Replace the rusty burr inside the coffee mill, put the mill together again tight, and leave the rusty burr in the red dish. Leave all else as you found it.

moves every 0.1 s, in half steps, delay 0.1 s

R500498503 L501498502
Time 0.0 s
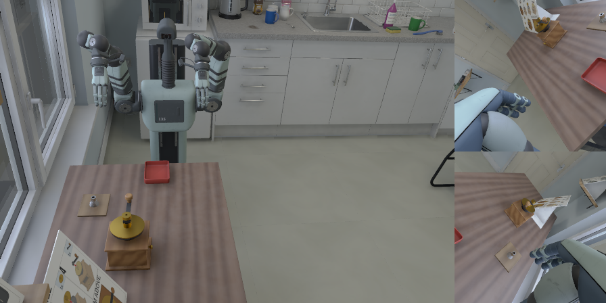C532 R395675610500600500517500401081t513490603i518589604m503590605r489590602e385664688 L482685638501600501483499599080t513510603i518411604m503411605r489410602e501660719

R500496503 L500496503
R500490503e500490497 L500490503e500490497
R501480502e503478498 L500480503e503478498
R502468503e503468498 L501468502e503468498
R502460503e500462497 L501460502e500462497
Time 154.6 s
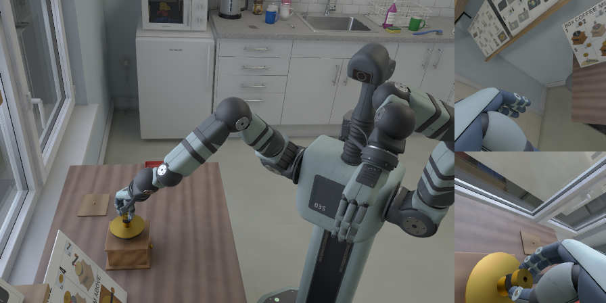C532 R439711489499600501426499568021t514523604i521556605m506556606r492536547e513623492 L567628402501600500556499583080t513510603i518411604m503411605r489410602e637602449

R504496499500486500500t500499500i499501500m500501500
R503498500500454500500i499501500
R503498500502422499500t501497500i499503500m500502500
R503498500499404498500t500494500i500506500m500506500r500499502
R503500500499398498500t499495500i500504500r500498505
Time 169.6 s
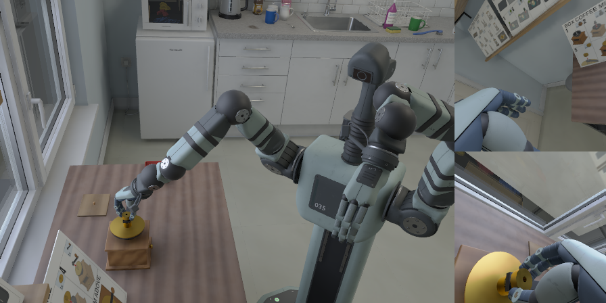C532 R439711489500600501417499556020t514521604i520555606m504553605r492537547e513621495 L567628402501600500556499583080t513510603i518411604m503411605r489410602e638602449

R506496498t501500500
R506496498500496500500t501500500i500501500m500501500
R504498499499466498500t501499500
R502500499499432498500t500498500i500501500m500501500
R502500499499410498500t500495500i499505499m500505499r500500501
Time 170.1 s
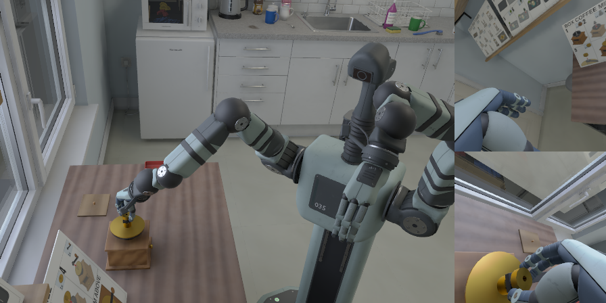C532 R439711489500600501422499563024t514520605i520558606m504556606r492537547e513622493 L568628403501600500556499583080t513510603i518411604m503411605r489410602e638602449

R503498500500400500500t499496500i499506499m501508499r500499504
R503498500500396500500t499498500i500504499m501506499r500497505
R503500500499394498500i500501500m501502500r500498506
R501500502499394498500i500499500
R501500502499396498500r500500503
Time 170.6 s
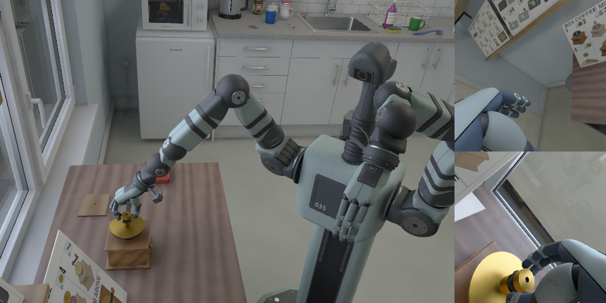C532 R439711488499600501403500477034t513516605i520563605m505563605r492534552e511614514 L568628403501600500556499583080t513510603i518411604m503411605r489410602e638602449

R500498500497394500500r500500502e457532553
R502498499499394498500
R503498500500394500500
R503500500499394498500
R503500500499394498500
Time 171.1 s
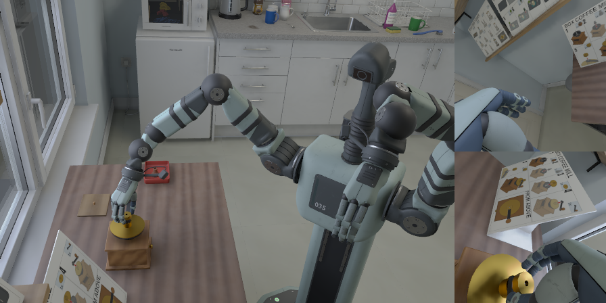C532 R439711488499600499465499406033t513516605i520562605m505562605r492534555e500623529 L568628402501600500556499583080t513510603i518411604m503411605r489410602e637602448

R503500500499394498500
R503498500500400500500
R501498502500406500500e454600505
R502498503500410500500i500497500m500498500
R505494504500410497500i500494500m500494500
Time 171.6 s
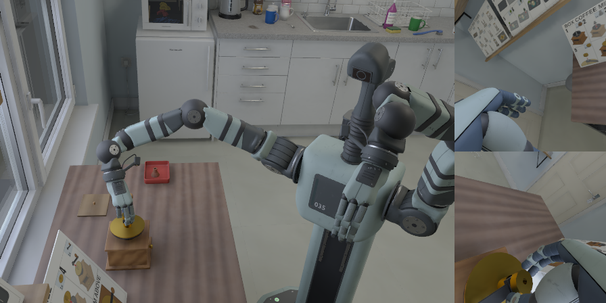C532 R439711488500600499556499417034t513516605i520562605m505562605r492534555e485647533 L567628403501600500556499583080t513510603i518411604m503411605r489410602e638602448

R506496501500426497500i500491500m500491500
R506496498499460498500i500495500
Ri500495500m500495500
Rt500502500i500498500m501500500
Rt500507499i500496499m500499499r500500499
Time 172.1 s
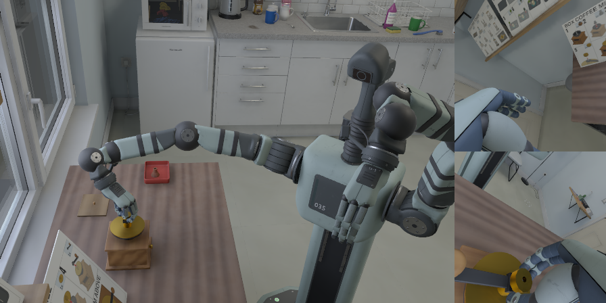C532 R439711488501600499589498455026t513516605i520555606m505554605r492534555e481660525 L568628402501600500556499583080t513510603i518411604m503411605r489410602e638602448

Rt500513498i499493498m500496498r500500497
Rt501515496i499492497m499494497
Rt502521493i498488496m499490496
R506498501501510502500r500500498
R506498501501530502500t502517495m500492497r500500498
